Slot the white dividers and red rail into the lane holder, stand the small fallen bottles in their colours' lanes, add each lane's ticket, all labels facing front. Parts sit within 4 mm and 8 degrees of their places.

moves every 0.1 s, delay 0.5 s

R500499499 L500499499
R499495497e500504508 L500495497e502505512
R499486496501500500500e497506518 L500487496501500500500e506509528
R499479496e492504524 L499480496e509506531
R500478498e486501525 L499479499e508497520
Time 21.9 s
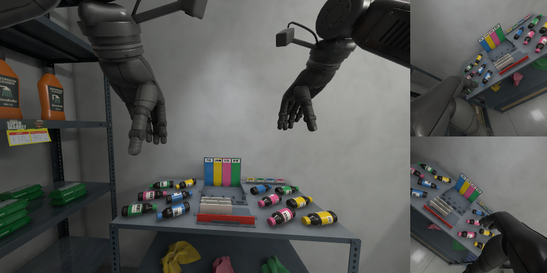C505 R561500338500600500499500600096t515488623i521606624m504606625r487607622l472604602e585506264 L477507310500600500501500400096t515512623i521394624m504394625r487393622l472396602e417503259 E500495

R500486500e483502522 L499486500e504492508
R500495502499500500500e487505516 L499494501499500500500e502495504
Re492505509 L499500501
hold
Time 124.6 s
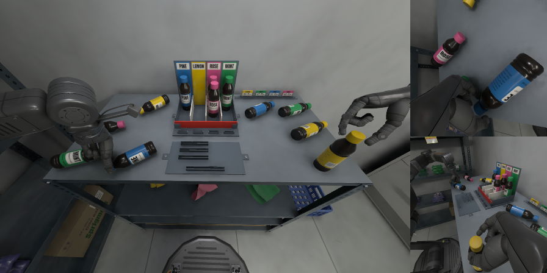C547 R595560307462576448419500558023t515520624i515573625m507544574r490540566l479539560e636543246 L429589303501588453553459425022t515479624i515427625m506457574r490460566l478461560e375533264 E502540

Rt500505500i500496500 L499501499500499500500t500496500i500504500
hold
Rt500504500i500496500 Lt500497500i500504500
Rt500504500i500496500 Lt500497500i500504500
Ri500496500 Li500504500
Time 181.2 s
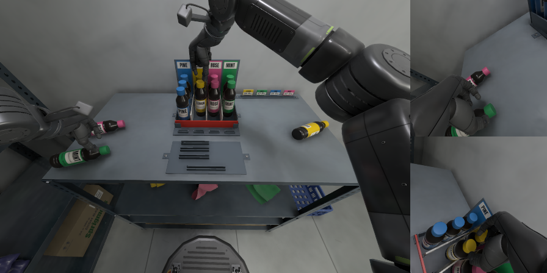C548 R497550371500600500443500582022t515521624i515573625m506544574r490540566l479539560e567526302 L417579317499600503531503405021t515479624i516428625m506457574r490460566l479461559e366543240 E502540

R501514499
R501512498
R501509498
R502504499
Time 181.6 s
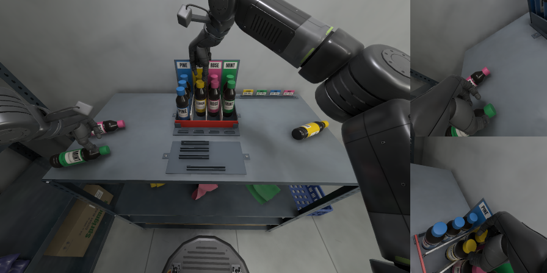C548 R497552371500600500443500582022t515521624i515573625m506544574r490540566l479539560e568527302 L417579317499600504531504405021t515479624i516428625m506457574r490460566l479461559e366544241 E502540

hold
hold
hold
R501500499t500502500i500499500 L501505499t500501500i500499500
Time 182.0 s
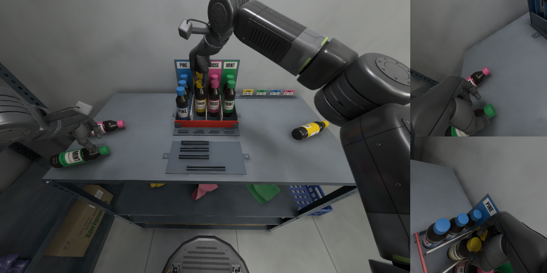C548 R497556370500600500443500582022t515521624i515573625m506544574r490540566l479539560e569530303 L417579317499600503531503405021t515479624i516428625m506457574r490460566l479461559e366544240 E502540

Rt500504500i500496500 L501513499
Rt500504500 L501519499
Rt500504500 L501520499
Rt500503500i500497500 L502517499
Rt500499500i500497500 L502512499
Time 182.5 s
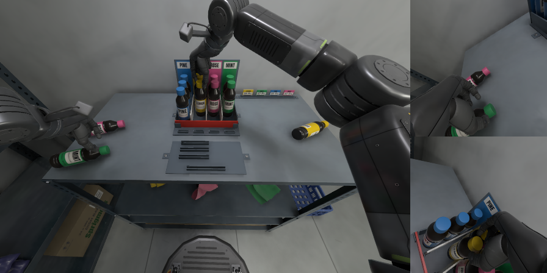C548 R497557371500600500443500582022t515521624i515573625m506544574r490540566l479539560e569530303 L417579317499600504531504405021t515479624i516428625m506457574r490460566l479461559e366544240 E502540

Ri500497500 L501506499
Ri500497500
Ri500497500
Ri500496500
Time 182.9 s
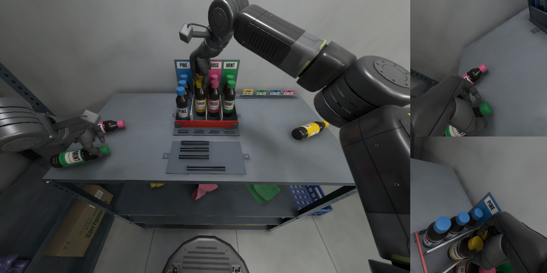C548 R497557371500600500443500582017t515525624i515569625m506544574r490540566l479539560e569530303 L417586317499600503531504405022t515479624i516427625m506457574r490460566l479461559e366546240 E502540

R501499498
Rt500506499i500496499r500500499
Rt501513497i501490497m500500497r500500497l500500498
Rt501518496i502485495l501500497 Lt500495500i500504500
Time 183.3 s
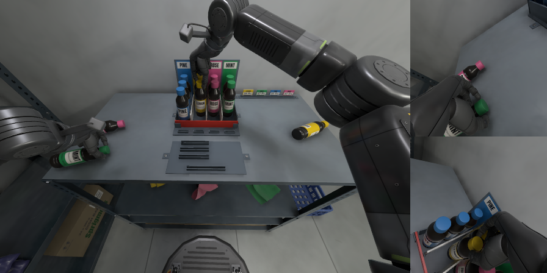C548 R497557371500600500443500582017t515523624i516567625m506544574r490540566l479539560e569530303 L417589317499600503531503405022t515479624i516427625m506457574r490460566l479461559e366546240 E502540

R501499499m500500497r500500497 L501499499
Rt501517496i502484495m500500497r500500497l501501497 L501500499500499501500
Rt502516496m500500497r500500497 Lt499496500i499504500
Ri503484495m500500497r500500497l500500498
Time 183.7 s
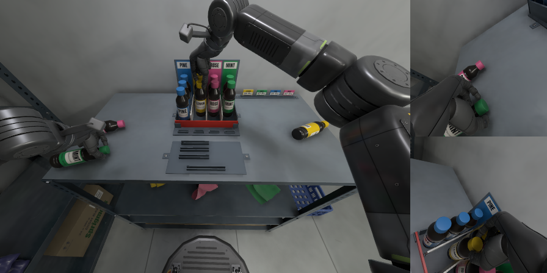C548 R497557371500600500443500582015t515524624i515565625m506544574r490540566l479539559e570530303 L417589317499600503531503405022t515479624i516427625m506457574r490460566l479461559e366546240 E502540

Rm500500497r500500497l500500498 Lt500496500i500504500
Lt501500500i500501500
Rm500500497r500501497l500501498 Lt501494499i501507499m500500499r500500499
Lt501488497i502513497m500500497r500500497l500499498
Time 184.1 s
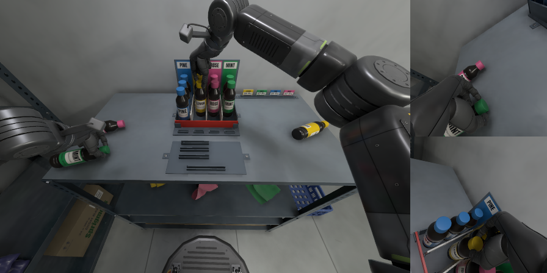C548 R497557371500600500443500582013t515526624i515564625m506544570r490540562l479539556e570530303 L417589317499600503531504405016t515475624i516430625m506457574r490460566l479461559e366546240 E502540

Rm500500497l500501498 Lt501483495i502517495l501500497
Li502515495m500500497r500500497l501499497
Rm500501498r499501499l500501499 Lt501482495i502517495m500500497r500500497l501499497
L501498499m500500497r500500497
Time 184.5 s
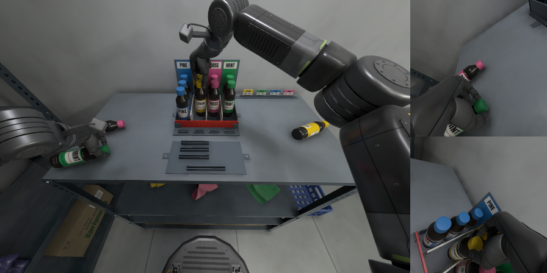C548 R497557371500600500443500582013t515526624i516564625m506544567r491540559l479540554e570530303 L417589317499600503532504405013t515473624i515432625m507457574r490460566l479461559e366546240 E502540

Lm500500497r500500497l500500498
Rr500502499 Lt502483495m500500497r500500497l500500498
R501498499 L501495498
R501496499 L500489498m500500497r500499498l500499498
R501494499 L498479498499500499500
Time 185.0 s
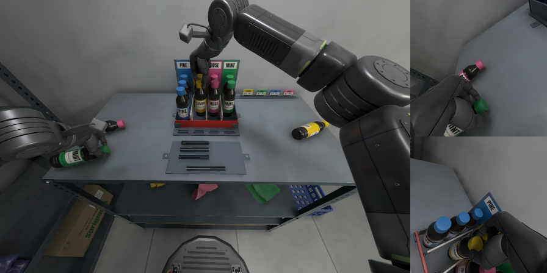C548 R497557371500600500443500582013t515526624i516564625m506544563r490541556l478541551e570530303 L417589317499600503532504405011t515472624i515434625m507457569r490460561l479460555e366546240 E502540

R501493498 L495468498
R501493498 L492460496498500499500m500499498r499499499l500499499
L488455494
L484455493498500500500
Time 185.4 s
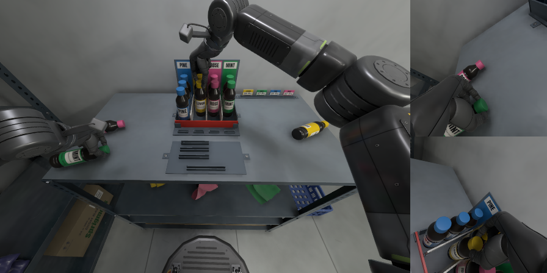C548 R497557371500600500443500582014t515526624i516564625m506545563r490543556l478541551e569530303 L417588317499600503532504405011t515471624i515434625m507457566r490460558l479460553e366546240 E502540

L480457492m500499500r500499499
L477461492
L476467491
L478474492
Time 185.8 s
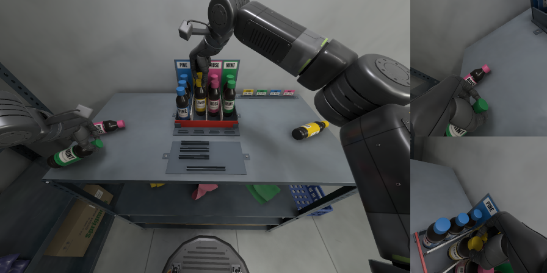C548 R497556370500600500443500582014t515526624i516564625m506545563r490543556l478541551e569529302 L415577316500600502532501405011t515472624i515434625m507456563r490459557l478459552e366544239 E502540

L483483493
L490489495
L496494497
hold
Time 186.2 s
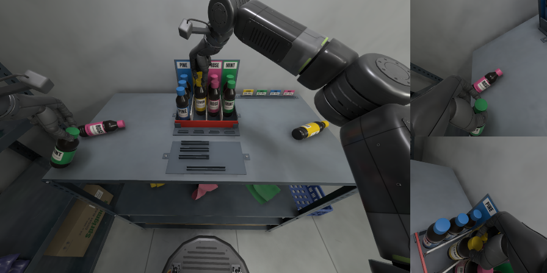C548 R497556370500600500443500582014t515526624i516564625m506545563r490543556l478541551e569529302 L408564314500600500532500405012t515472624i515434625m507455563r490458556l478458551e365544237 E502540

Rt503516496
hold
hold
hold
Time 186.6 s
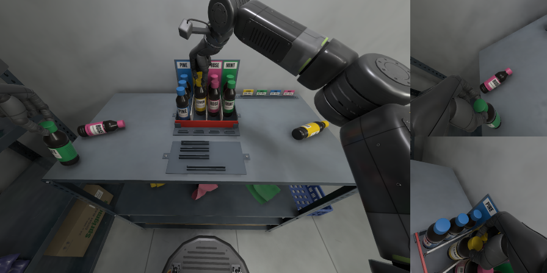C548 R497556371500600500443500582014t515526624i516564625m506545563r490543556l478541551e569529302 L401556312500600500532500405012t515472624i515434625m507455563r490458556l478458551e365546234 E502540

hold
L502498499
Lt500483495r500499499
hold
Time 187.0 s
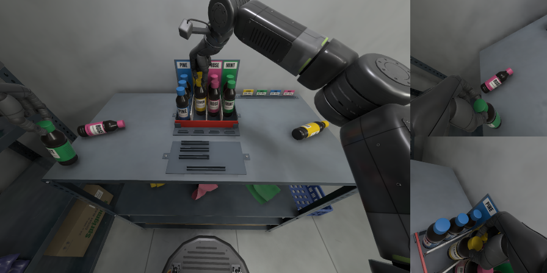C548 R497556371500600500443500582014t516526624i516564625m506545563r490543556l478541551e569529302 L401556312500600500532500405012t515472624i515434625m507455563r490458556l478458551e365546234 E502540

hold
R500499498500501500500
R499499498500502500500
R498500498500503500500
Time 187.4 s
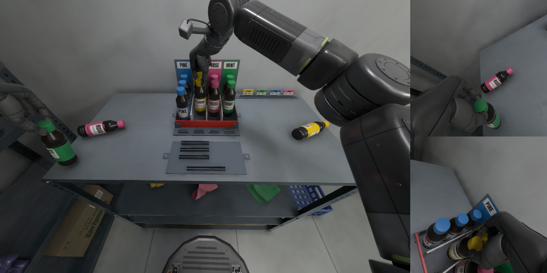C548 R497556371500600500443500582014t516526624i516564625m506545563r490543556l478541551e569529302 L401556312500600500532500405012t515472624i515434625m507455563r490458556l478458551e365546234 E502540

R499501498500503500500
R500503498
R501505498500501500500
R501504499
